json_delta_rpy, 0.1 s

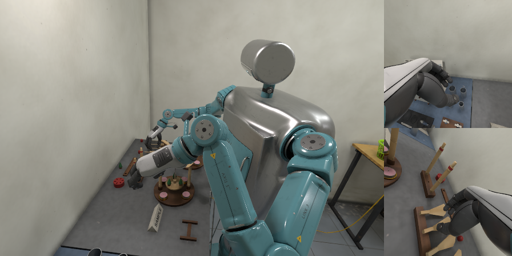R 352 -515 113, 1 3 -100, 94 34 2, 33, tips 15 22 125, 21 70 125, 4 71 125. L 460 131 428, 11 -46 -88, -97 -24 0, 31, tips 15 -23 125, 22 -69 125, 4 -70 125. Base. Camera 500 549 784, -31 -84 -44, -95 31 7

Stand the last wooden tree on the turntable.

{"right": {"position": {"x": 21.4, "y": 5.7, "z": -1.5}, "rotation": {"roll": -2.7, "pitch": -1.2, "yaw": 1.9}}}
